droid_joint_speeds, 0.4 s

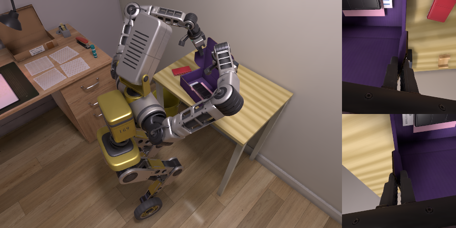R joints 137 25 -115 95 -66 73 54, 485 -83 193, 36 5 -93, -13 99 0, 7. L joints 143 34 -126 96 -61 69 37, 497 157 193, 35 -8 -93, 22 97 0, 7. Torso joints 245. Base. Camera -158 -681 940, 30 56 -77, 87 -49 -1

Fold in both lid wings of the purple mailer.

[0.03, -0.10, -0.04, -0.04, 0.01, 0.04, 0.28, 0.92, -0.02, -0.06, 0.05, 0.00, -0.08, 0.07, 0.34, 0.93, -0.001, 0.000, 0.000, 0.000]
